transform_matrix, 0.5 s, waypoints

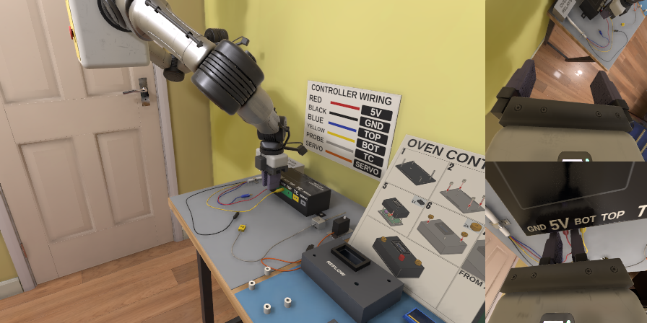R 347 -394 55, 1 0 -100, 0 -100 0, 17. L 426 -11 326, 11 -59 -80, -87 -45 21, 94. Base. Camera -116 -1053 460, 45 81 -38, 87 -49 -1
right matrix: 1.000 -0.001 0.007 0.347 -0.001 -1.000 0.002 -0.394 0.007 -0.002 -1.000 0.055; gripper: 0.017
left matrix: 0.479 -0.870 0.113 0.426 -0.671 -0.446 -0.592 -0.011 0.566 0.207 -0.798 0.326; gripper: 0.094
base: 0.000 0.000 0.000

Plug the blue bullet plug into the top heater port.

right matrix: 0.975 -0.224 -0.001 0.299 -0.224 -0.975 0.000 -0.361 -0.001 0.000 -1.000 0.069
left matrix: 0.479 -0.870 0.114 0.426 -0.671 -0.447 -0.592 -0.011 0.566 0.208 -0.798 0.326
